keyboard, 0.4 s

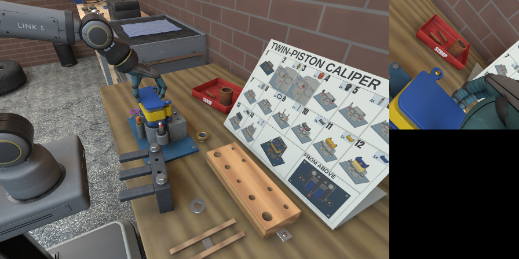R -140 314 558, -7 100 -3, 89 7 44, 45, tips 13 8 105, 20 66 105, 5 65 105. Base. Camera 457, -2 62 79, 100 3 0

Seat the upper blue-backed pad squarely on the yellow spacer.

> z2 thumb -1 -19 2 index 1 8 1 middle 0 10 2
